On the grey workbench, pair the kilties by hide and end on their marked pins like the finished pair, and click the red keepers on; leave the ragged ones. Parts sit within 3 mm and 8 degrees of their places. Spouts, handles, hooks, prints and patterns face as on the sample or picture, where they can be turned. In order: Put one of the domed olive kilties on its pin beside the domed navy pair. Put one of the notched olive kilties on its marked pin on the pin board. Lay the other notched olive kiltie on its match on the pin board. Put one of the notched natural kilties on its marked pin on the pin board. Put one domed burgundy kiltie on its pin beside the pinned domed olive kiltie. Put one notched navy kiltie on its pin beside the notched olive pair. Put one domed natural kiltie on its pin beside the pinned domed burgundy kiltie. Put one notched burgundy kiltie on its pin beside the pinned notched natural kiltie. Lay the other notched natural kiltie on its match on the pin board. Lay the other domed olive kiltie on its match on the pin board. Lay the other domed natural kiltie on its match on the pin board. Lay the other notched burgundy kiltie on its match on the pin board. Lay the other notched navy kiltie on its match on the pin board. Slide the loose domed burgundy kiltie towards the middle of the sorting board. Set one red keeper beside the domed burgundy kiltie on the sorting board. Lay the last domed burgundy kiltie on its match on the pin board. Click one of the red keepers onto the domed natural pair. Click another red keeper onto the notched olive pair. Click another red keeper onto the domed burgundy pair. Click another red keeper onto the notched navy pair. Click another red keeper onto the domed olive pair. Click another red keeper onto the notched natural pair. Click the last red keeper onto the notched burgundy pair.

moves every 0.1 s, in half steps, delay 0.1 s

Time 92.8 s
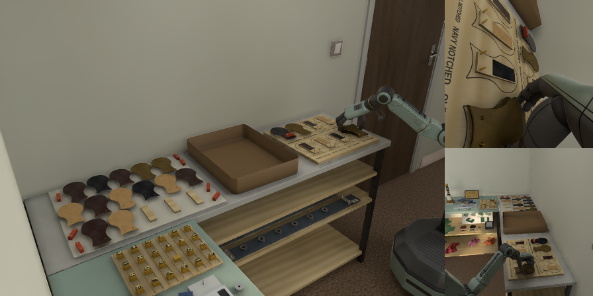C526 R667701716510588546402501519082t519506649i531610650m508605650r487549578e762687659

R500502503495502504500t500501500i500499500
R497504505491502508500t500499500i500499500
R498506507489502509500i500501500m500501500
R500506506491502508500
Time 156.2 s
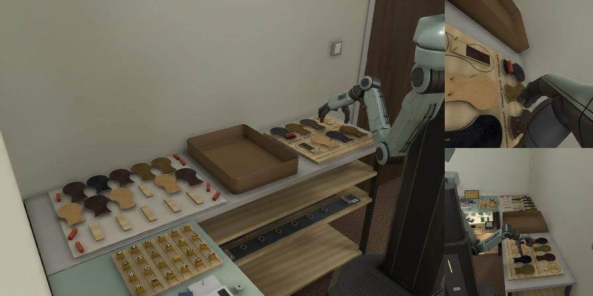C526 R638681701505592539402496521099t519497648i531615650m508615650r487548579e675684613

R410466467
R406478465
R404486462
R404492462498500501500
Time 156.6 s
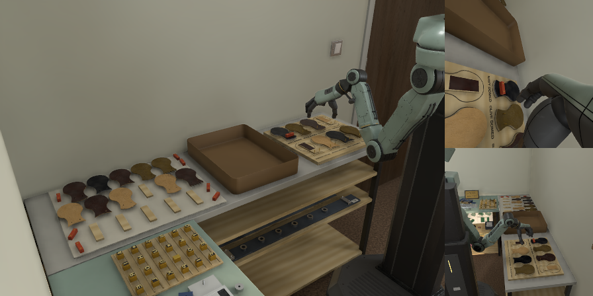C526 R622674694505592538402497521099t519497648i531615650m508615650r487548579e666682615

R405498463
R405500463
R405500463
R404500462
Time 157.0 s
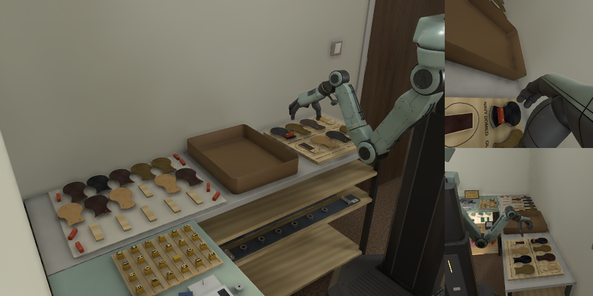C526 R597672685505593537402497521099t519497648i531615650m508615650r487548579e656681612

R404500462
R405498463
R405500463498500501500
R405500463
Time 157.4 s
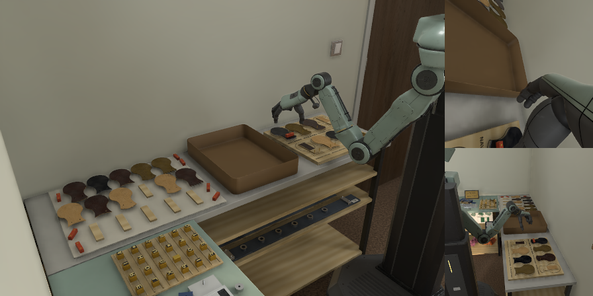C526 R576672676506593537402497521099t519497648i531615650m508615650r487548579e645679609

R405500463
R405498463500498503500
R404498462
R404500462500500503500
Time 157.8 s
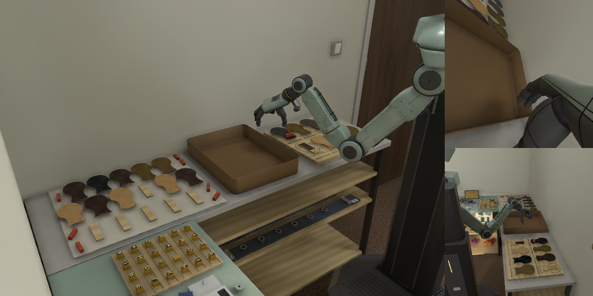C526 R554672667505593536402497521099t519497648i531615650m508615650r487548579e634675607

R403500465
R405500463
R405498463
R405498463498498501500
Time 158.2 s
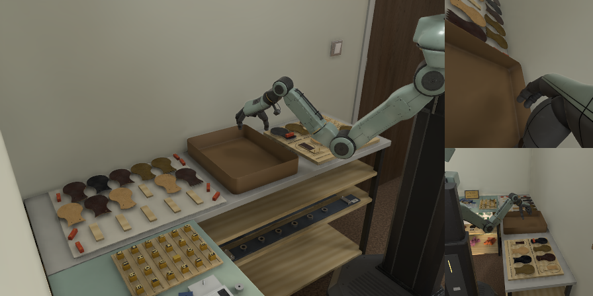C526 R533672659505593536402497522099t519497648i531615650m508615650r487548579e622668603

R406500465
R410500467500500503500
R425500472
R446498480
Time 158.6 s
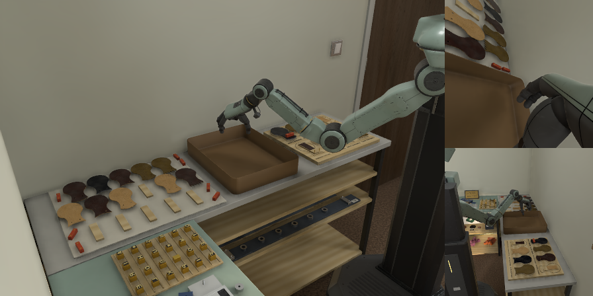C526 R512672650505594535402498521099t519497648i531615650m508615650r487548579e609659600

R474498491
hold
hold
R501500502
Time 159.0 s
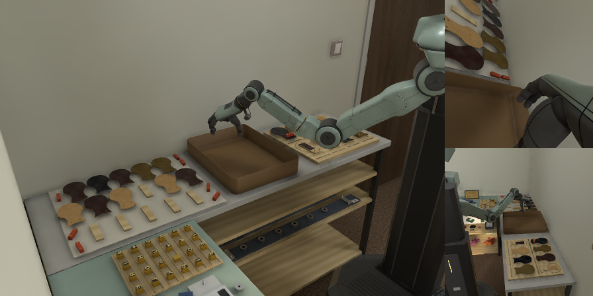C526 R504672647505593535402497521099t519497648i531615650m508615650r487548579e605654599

hold
hold
R500502503
hold
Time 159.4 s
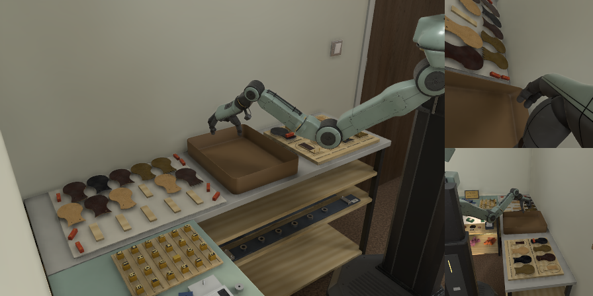C526 R504672647504593535402496521099t519497648i531615650m508615650r487548579e605655599

R500500500
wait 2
B501500500
B506500500
B513500500
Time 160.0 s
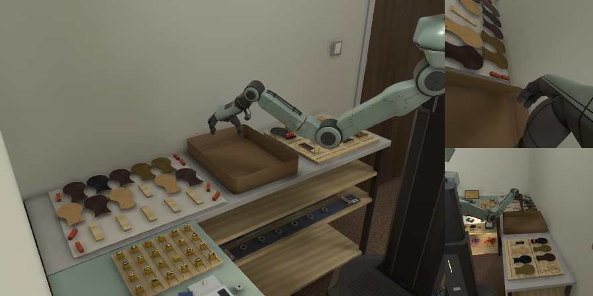C526 R504672648504594535402496521099t519497648i531615650m508615650r487548579e605655599

B520500500
B526500500
B532500499
B538500499
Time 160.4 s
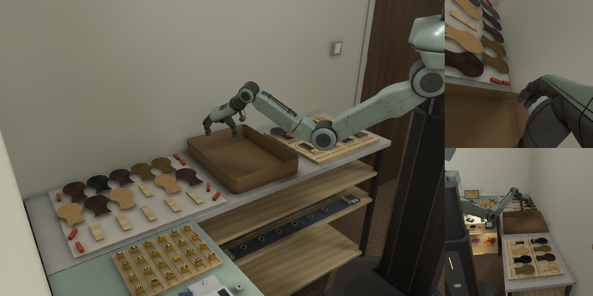C526 R497672643504594535402496521099t519497648i531615650m508615650r487548579e598655595

B543500499
B548500499
B552500499
B556500500
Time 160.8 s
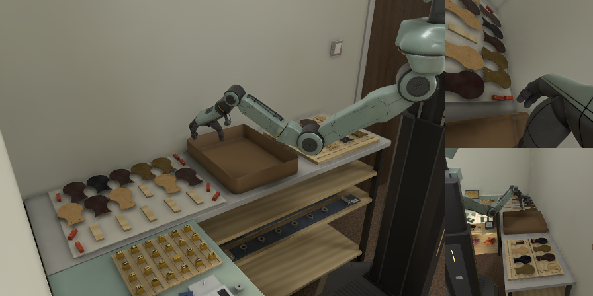C526 R482672634504594535402496522099t519497648i531615650m508615650r487548579e583655585

B558500500
B560500499
B562500499
B563500499
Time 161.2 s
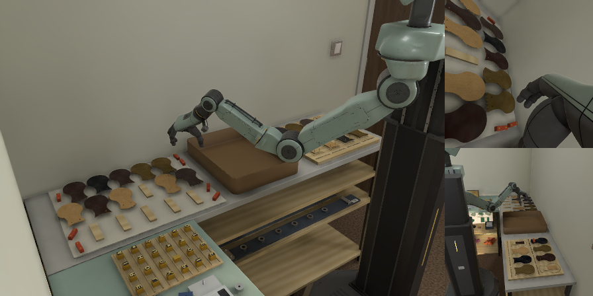C526 R460672620504594535402496522099t519497648i531615650m508615650r487548579e561655571

B563500499
B562500499
B560500499
B558500499
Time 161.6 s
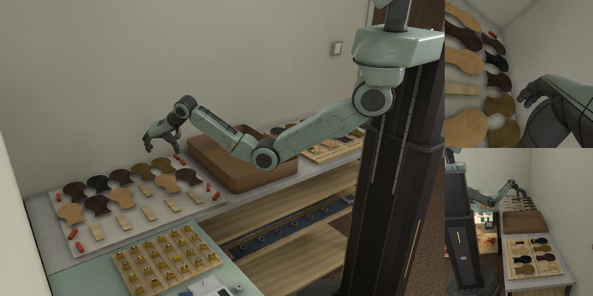C526 R439672607505594535403496522099t519497648i531615650m508615650r487548579e537655556

B555500499
B552500500
B548500500
B543500500
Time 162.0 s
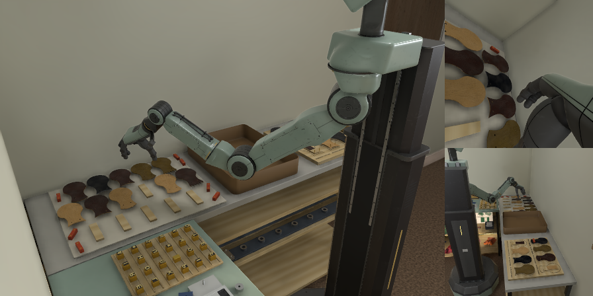C526 R415673592505593535403497522099t519497648i531615650m508615650r487548579e516655543

B537500499
B531500499
B525500500
B519500500
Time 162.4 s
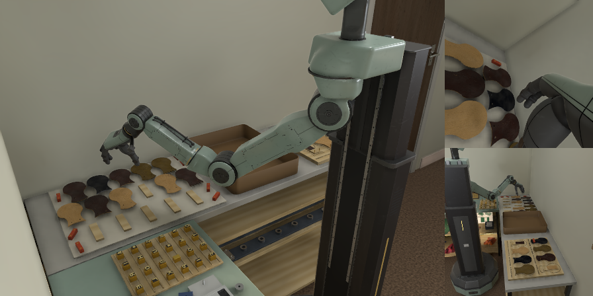C526 R401673583505593535403497522099t519497648i531615650m508615650r487548579e502655534

B513500500
B506500500
hold
hold
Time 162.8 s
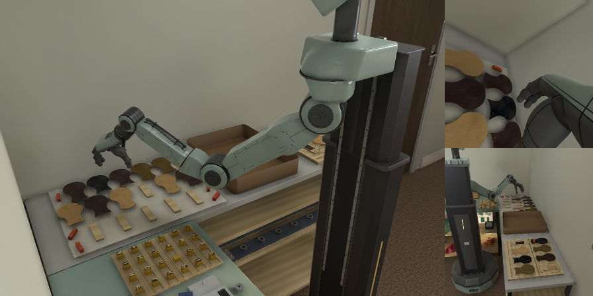C526 R395673580505593535403497522099t519497648i531615650m508615650r487548579e497655531

R503524495
R504554489
R504580489
R502592493
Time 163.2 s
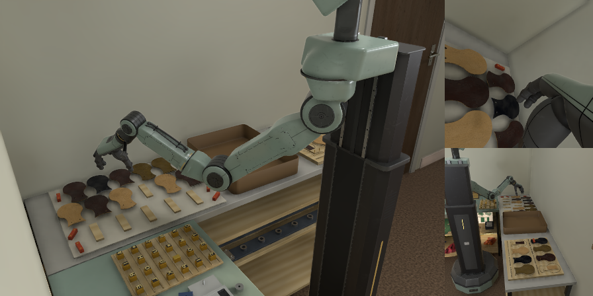C526 R396678579505594535403497522099t519497648i531615650m508615650r487548579e499657530

R503598497
R502590499
R499570498
R500548497
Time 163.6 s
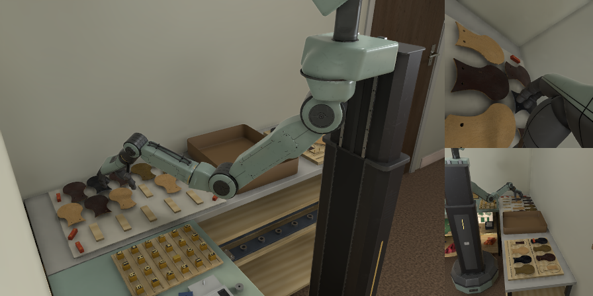C526 R397696578505594535403497522099t519497648i531615650m508615650r487548579e503663527

R502522499
hold
hold
hold
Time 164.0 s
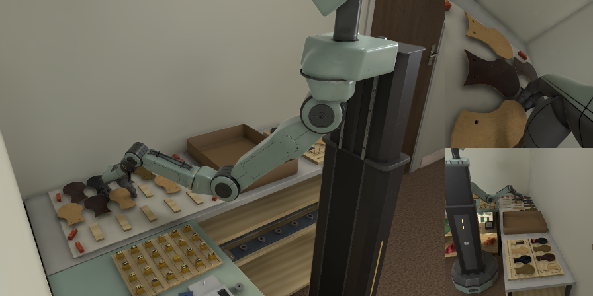C526 R397705578505593535403497522099t519497648i531615650m508615650r487548579e505664527

hold
hold
hold
hold
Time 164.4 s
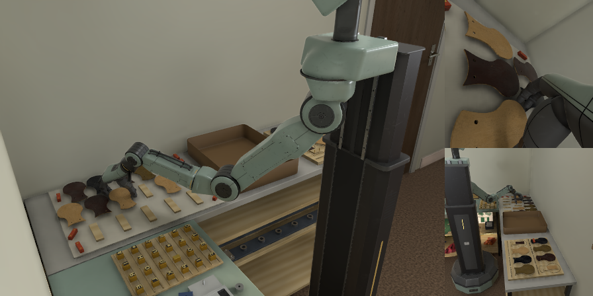C526 R397705578505594535403496522099t519497648i531615650m508615650r487548579e505664527

hold
R497500500500498500500t500505500i500495500m500496500
R496500498t500506500i500493500m500495500
Rt500505500m500495500
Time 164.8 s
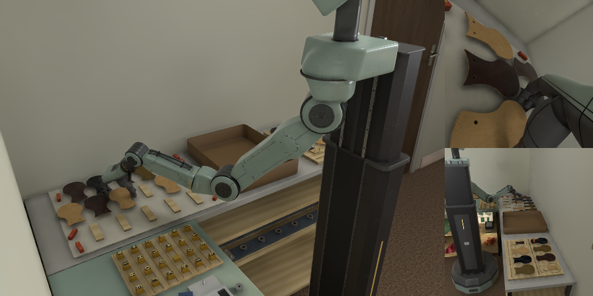C526 R396705578504593535402496522094t519500648i531612650m508613650r487548579e505664527

Rt500504500m500499500
Rt501508501i500496501m500498500r500501497
Rt501508501m500498500r500500496
Rt501508501i500494501m500496500
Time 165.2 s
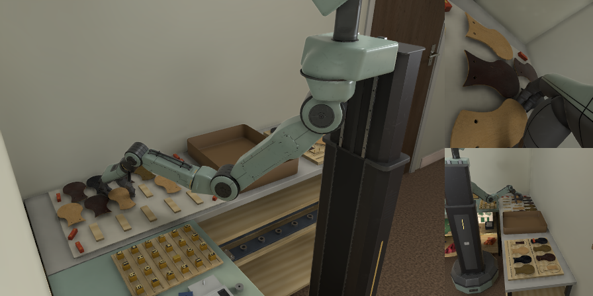C526 R396705578504593535402496521087t519504649i531610650m508609650r487549578e504664527

Rt500505500m500498500r500500497
Rt500502500i500497500r500500497
Rr500501497
R500500500499500498500r500501499
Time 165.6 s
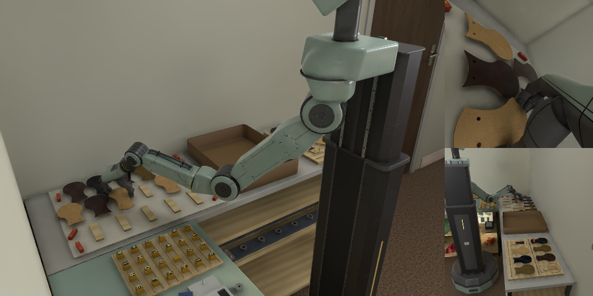C526 R396705578504594535402496521081t519508649i531607650m508607650r487549573e504664527

R500498500t500499500r500501501
R500494500t500499500i500499500r500500503
R500486500r500499504
R500476500
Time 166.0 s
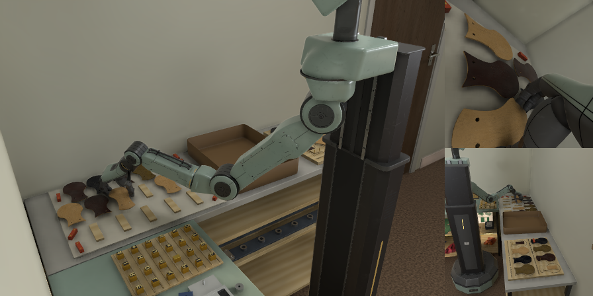C526 R396704578505594535402497521082t519506649i531607650m508607650r487549575e504663527

R501454502r500500502
R503432503
R512414514500500497500r500500501
R525408526
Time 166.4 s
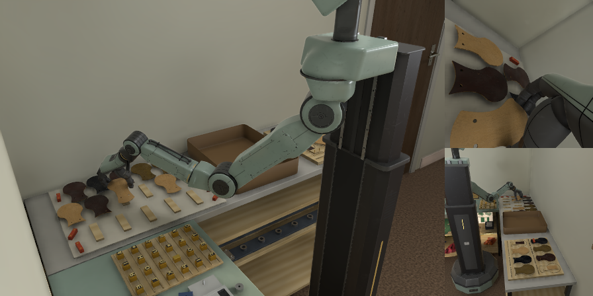C526 R397692579505594535402497521083t519505649i531607650m508607650r487549577e503662528

R541416544499498496500
R555436561499498493500t501501500r500500501
R564454571500500494500
R568468576500500494500
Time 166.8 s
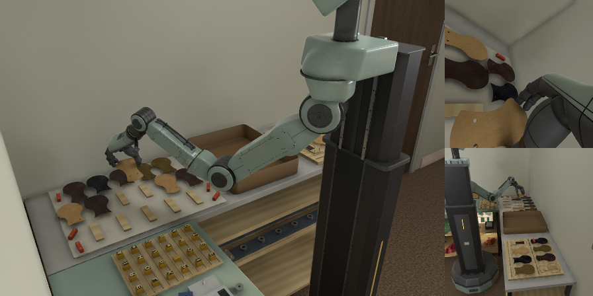C526 R407676589507593535402500520083t519505649i531607650m508607650r487549578e502659534

R570480577500500494500t500501500
R571488579500500494500
R574496579500500494500
R572498580500500494500
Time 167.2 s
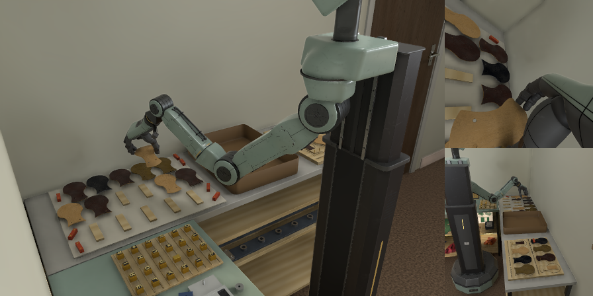C526 R422672607510593535402503520083t520505649i531607650m508607650r487549579e508659543

R572500578500498494500
R572500578499498496500
R571500579499500496500
R568500576500500494500
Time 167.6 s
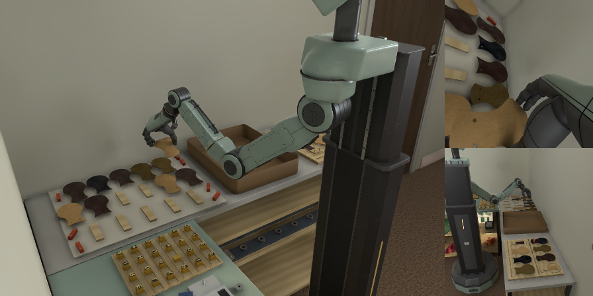C526 R438672625513593535402507519083t520505649i531607650m508607650r487549579e515659553

R557500559502500496500
R541498544
R522498523
hold
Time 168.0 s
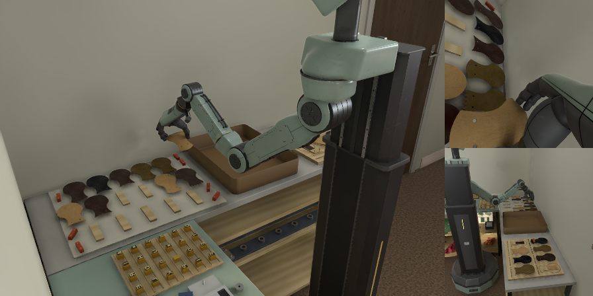C526 R449672637515592536402509518083t520505649i531607650m508607650r487549579e520658560

hold
hold
hold
R500500500
B498500500
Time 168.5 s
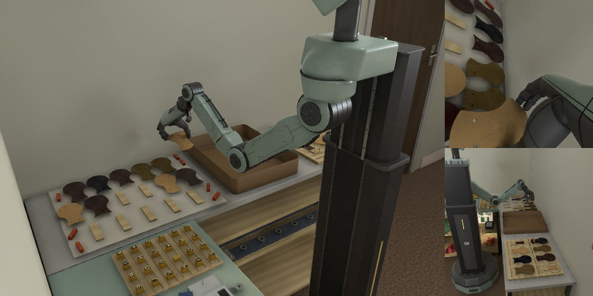C526 R450672638515592536402509519084t520505649i531607650m508607650r487549579e520658560

B495500500
B490500500
B485500500
B481500500
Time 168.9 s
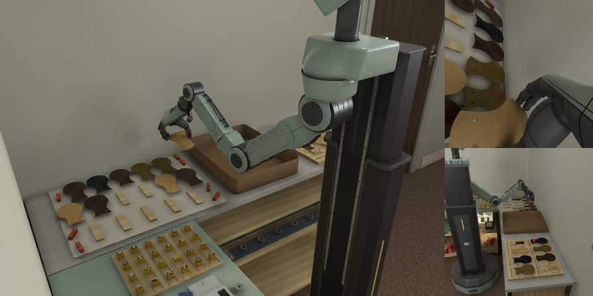C526 R451672639515592536402509519084t520505649i531607650m508607650r487549579e522658562

B477500501
B473500501
B469500501
B465500500
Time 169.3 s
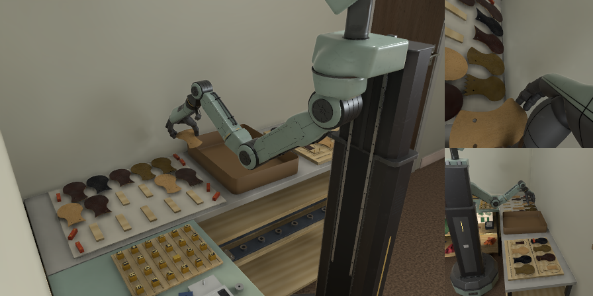C526 R460672644515592536402509519084t520505649i531607650m508607650r487549579e531658567

B462500500
B459500501
B455500501
B452500501
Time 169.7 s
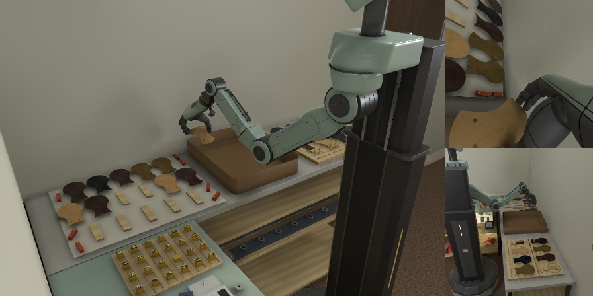C526 R472672652515592536402509518084t520505649i531607650m508607650r487549579e545658576

B449500501
B446500501
B444500501
B443500501
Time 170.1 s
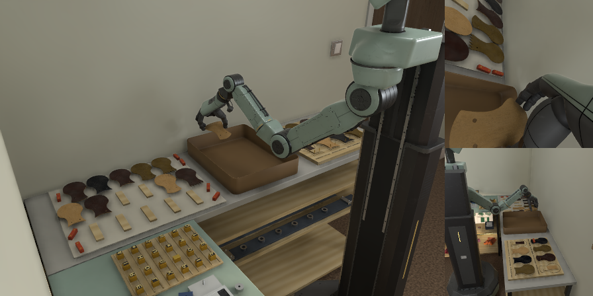C526 R493672665515592536402509518084t520505649i531607650m508607650r487549579e564658588

B441500501
B438500501
B437500501
B436500501
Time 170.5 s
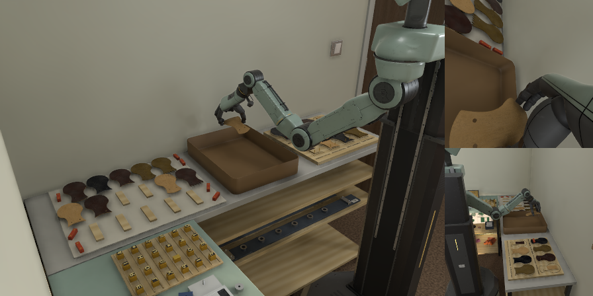C526 R515672678515592536402509518084t520505649i531607650m508607650r487549579e586658602

B435500501
B435500501
B435500501
B434500501
